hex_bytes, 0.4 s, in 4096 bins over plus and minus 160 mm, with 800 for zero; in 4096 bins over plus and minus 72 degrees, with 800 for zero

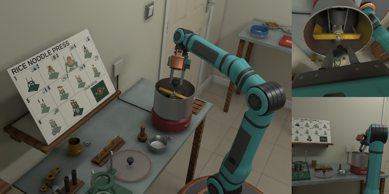R 206 936 1467, -12 87 -48, 97 0 -24, 40. Camera 1189, 3 58 82, 100 -6 0

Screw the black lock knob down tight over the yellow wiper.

8A37FB91F800800800FE0
